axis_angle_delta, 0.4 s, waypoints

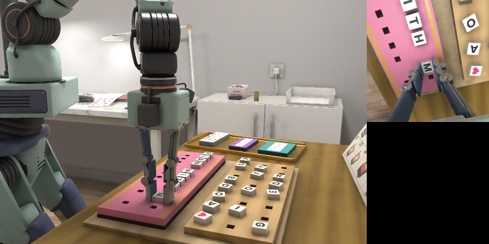R 365 -356 52, 0 0 -100, 92 -40 0, 22. Base. Camera 385 -993 307, 4 98 -20, 100 -4 0

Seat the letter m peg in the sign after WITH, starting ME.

position: 0.0 0.0 0.0; rotation: -0.41 0.82 0.40 0.1; gripper: 3.7
base: 0.0 0.0 0.0
